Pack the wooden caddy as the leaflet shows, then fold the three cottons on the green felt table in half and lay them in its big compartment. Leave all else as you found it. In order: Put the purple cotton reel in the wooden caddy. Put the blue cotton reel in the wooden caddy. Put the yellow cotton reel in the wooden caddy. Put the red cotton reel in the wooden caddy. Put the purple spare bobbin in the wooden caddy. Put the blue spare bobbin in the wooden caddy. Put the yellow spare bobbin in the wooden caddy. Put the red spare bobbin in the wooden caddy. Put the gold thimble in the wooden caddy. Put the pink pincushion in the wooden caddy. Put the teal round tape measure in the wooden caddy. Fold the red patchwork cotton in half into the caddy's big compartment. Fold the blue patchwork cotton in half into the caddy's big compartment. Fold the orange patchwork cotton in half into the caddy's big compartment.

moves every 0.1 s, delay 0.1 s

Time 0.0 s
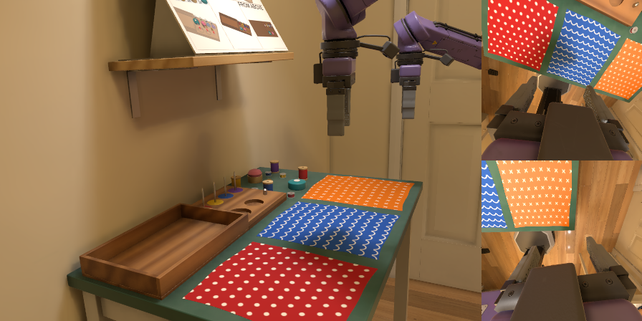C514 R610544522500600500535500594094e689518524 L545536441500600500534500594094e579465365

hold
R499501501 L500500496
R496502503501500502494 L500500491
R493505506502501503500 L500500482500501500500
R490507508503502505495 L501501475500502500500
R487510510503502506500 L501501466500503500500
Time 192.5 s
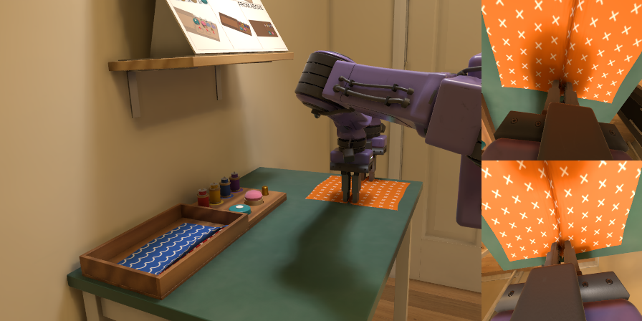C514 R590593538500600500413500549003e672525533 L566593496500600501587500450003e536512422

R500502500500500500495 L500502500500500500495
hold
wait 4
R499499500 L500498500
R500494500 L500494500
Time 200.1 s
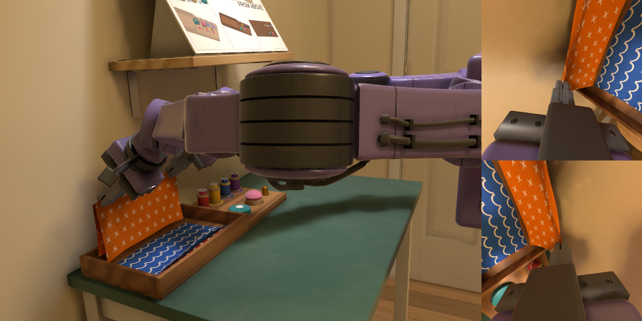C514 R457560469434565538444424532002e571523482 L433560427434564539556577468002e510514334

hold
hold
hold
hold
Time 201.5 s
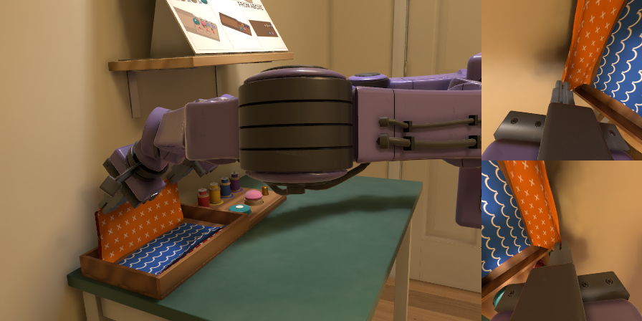C514 R459564468434565538443424532002e571524483 L435564426435565538557576468002e511515333

R510507495498500497500e503506507 L511506495498500497500
R510508494498500497500 L510508495498500497500
R509508495 L509508494
R509508495499500498500 L508509494499500498500
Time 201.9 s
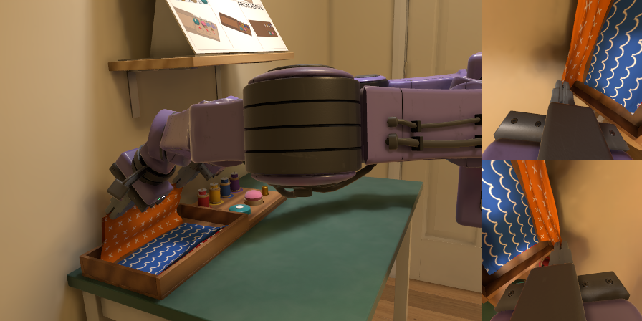C514 R463567466436568536441427534002e572526486 L438567425437568537559573466002e511515331

R508507495499500498500 L508507495499500498500
R507507495499500498500 L508507496498500498500
R507507496499500498500 L507506496499500498500
R506506497499500498500 L506505497499500498500
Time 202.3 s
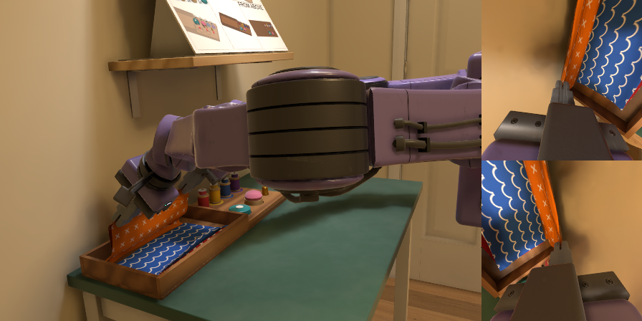C514 R465570464438570535439429534002e572526487 L441570423439570536561571465002e512515329

R505505497 L505504497
R504504498499500499500 L504503498e501503498
R504503498 L504503498e501504498
Le500505499
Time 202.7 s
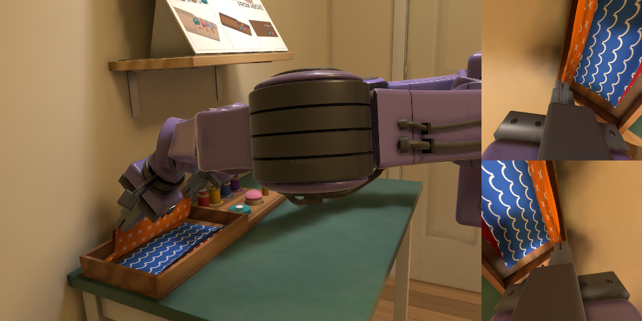C514 R467571463439572534438430535002e572527488 L443571422440571535562570465002e513516328

hold
hold
L500500500500500500500
L500500500
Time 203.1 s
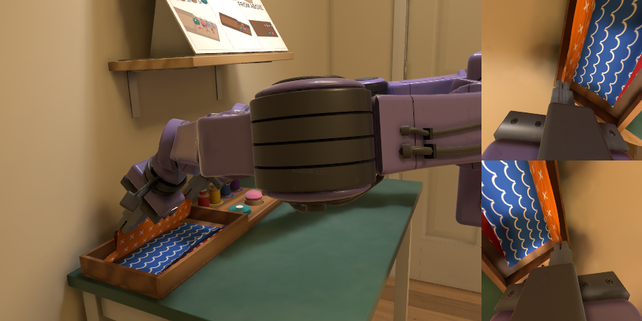C514 R468572463439572534438430535002e572527488 L444571422440572535562570465002e513517328

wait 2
R500498500 L500498500
R499497501 L499497500
R499495501 L498495501
R498493501501500501500 L498493501
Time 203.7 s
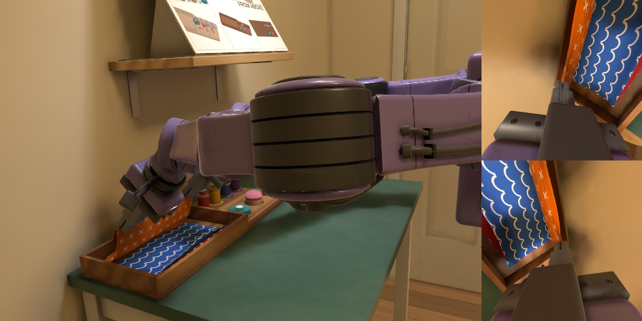C514 R467571463439572534438430535002e572527488 L443571422440572535562570465002e513516328

R498491502 L498491502500500501500
R498490502 L498490502
R498490502 L498490502501500502500
R497491502501500501500 L497491501
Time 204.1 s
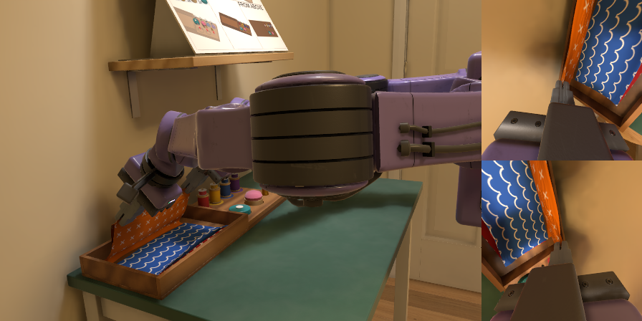C514 R467567464439571535438430535002e572525488 L442567422439571535561571465002e513515328

R497492502 L498492501
R498493501 L498493501
R499493501500500501500 L499494502500500501500
R499494501 L499494501
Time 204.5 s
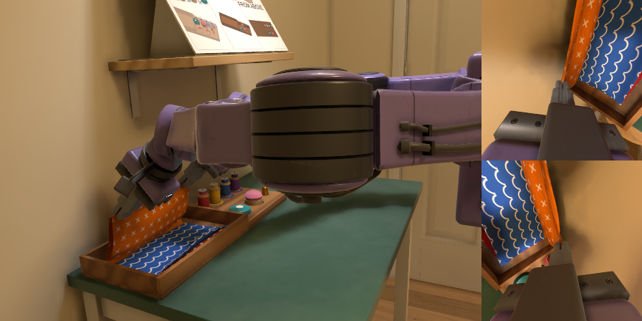C514 R466565464438570535439429534002e572524487 L442565423438570536561571465002e513515329

R499495501e501502501 L499495501
L499497501501500500500
R500498500
L500499500
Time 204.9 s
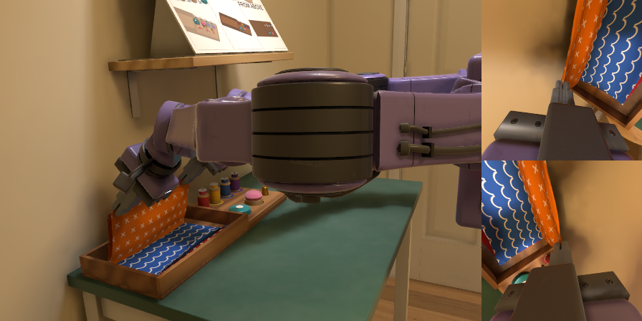C514 R465564465438570535439428534002e572524487 L441564423438570536560572466002e513515329

L500499500
hold
hold
hold
